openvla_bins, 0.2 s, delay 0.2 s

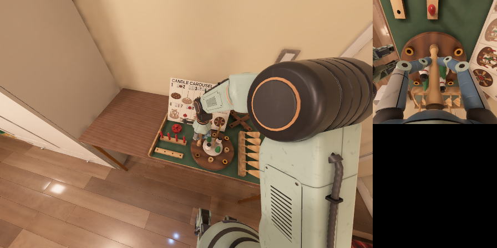R 80 70 710, 1 59 81, 69 -59 42, 13, tips 0 -16 146, 12 7 146, -13 7 146. Base. Camera 743, 0 -59 -81

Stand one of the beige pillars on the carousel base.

128 128 128 128 128 128 28 128 121 130 136 133 131 119 133 131 128 128 128
